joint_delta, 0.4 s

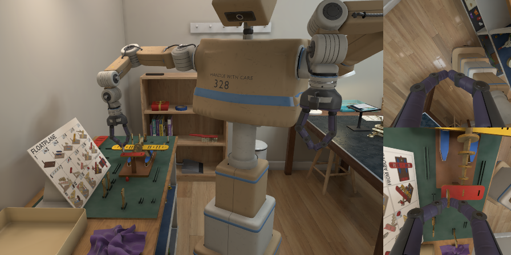R joints 65 95 -90 108 -67 1 -18, 189 -528 172, -6 10 -99, -50 86 11, 0, tips 0 -5 145, 0 9 145. L joints 131 45 -115 114 -83 27 -116, 347 320 393, 0 0 -100, 0 -100 0, 0, tips 0 9 145, 0 -5 146. Torso joints 610. Base. Camera 1093 416 667, -81 -50 -31, -52 85 -1

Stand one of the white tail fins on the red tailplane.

R496493498489503506495501t500526482i500460470 L500500500501500500501501t500498499i500504498 B500500500
